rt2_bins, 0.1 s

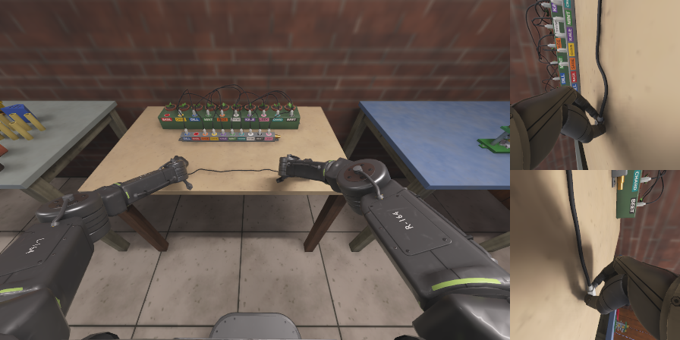R 659 -243 811, -11 -70 -71, 99 -15 0, 4, tips 13 28 103, 14 51 104, 6 37 53, -8 35 48, -18 34 44. L 683 362 811, 21 68 -70, -95 30 0, 2, tips 13 -28 104, 13 -48 105, 6 -37 58, -8 -34 52, -18 -34 47. Base. Camera 134 1 1409, 68 0 -73, 1 -100 0

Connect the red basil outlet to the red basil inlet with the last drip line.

0 128 129 134 129 128 127 254 128 128 128 128 128 128 128 128 128 128 128 128 128 128 128 128 126 135 127 128 129 255 128 129 129 128 127 129 128 128 127 128 128 127 128 128 127 128 128 128
